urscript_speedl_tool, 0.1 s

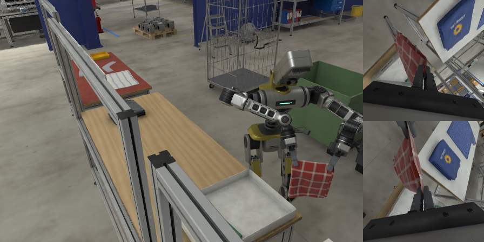R 478 878 1037, 16 77 -62, -26 -57 -78, 5. L 616 878 992, -49 77 -41, -25 -57 -78, 5. Base. Camera 1977, -3 51 86, 100 6 0

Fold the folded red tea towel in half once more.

speedl(in_tool([0.000, 0.000, 0.000, 0.00, 0.00, 0.00]), a=5) # right
rq_move(248) # right
speedl(in_tool([-0.009, 0.005, 0.006, 0.00, 0.00, 0.00]), a=5) # left
rq_move(246) # left
set_base([0.070, -0.004, -0.45])
